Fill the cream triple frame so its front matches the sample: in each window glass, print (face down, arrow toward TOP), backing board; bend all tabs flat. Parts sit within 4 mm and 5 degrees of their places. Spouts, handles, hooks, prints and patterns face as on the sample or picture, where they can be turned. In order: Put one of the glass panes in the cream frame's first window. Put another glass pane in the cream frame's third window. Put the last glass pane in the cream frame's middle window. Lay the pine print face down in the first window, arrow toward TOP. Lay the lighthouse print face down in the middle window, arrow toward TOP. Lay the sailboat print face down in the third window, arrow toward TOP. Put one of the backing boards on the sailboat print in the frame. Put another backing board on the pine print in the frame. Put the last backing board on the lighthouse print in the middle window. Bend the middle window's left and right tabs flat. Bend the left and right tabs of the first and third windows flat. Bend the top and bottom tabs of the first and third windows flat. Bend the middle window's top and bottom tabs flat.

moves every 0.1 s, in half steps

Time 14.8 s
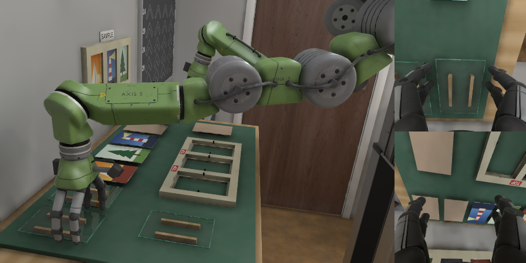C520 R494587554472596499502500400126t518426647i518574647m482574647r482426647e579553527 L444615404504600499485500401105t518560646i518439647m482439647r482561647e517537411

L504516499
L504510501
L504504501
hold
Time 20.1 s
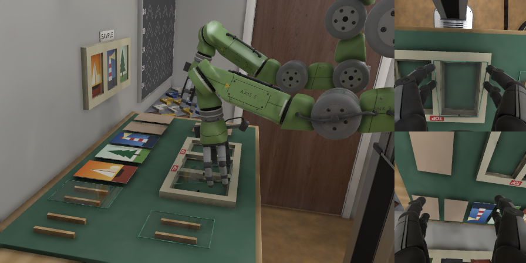C520 R494587554472596499502500400126t518426647i518574647m482574647r482426647e579553527 L519607455522598497485500401096t518557647i518444647m482444647r482556647e576552425

hold
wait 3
L499500498496500499500
L496504499495502497500
L496508499494502498500
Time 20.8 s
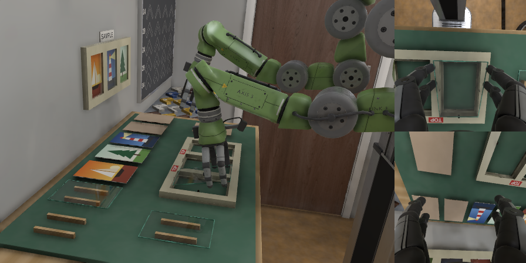C520 R494587554472596499502500400126t518426647i518574647m482574647r482426647e579553527 L518608455523597495485498401096t518557647i518444647m482444647r482556647e574552426

L498510499496502501500
L498512499
L496514499498500499500
L497514497
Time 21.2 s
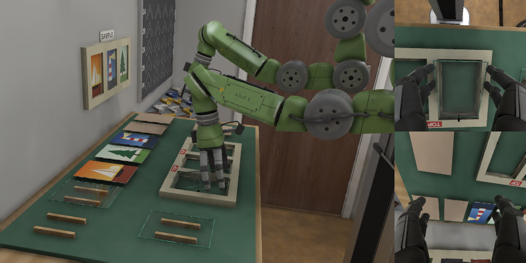C520 R494587554472596499502500400126t518426647i518574647m482574647r482426647e579553527 L518611455524597492484496401096t518557647i518444647m482444647r482556647e573553427

L496510499
hold
hold
L502502501
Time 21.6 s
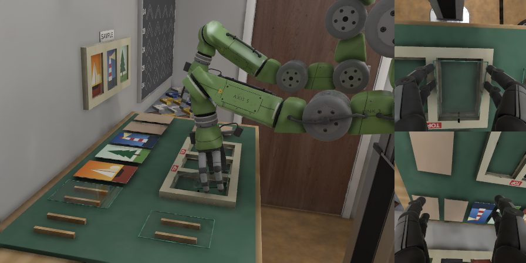C520 R494587554472596499502500400126t518426647i518574647m482574647r482426647e579553527 L517612455524597493484496401096t518557647i518444647m482444647r482556647e572554427

hold
L502500501
L502502501
L502502501502498501500
L502504501506498500500
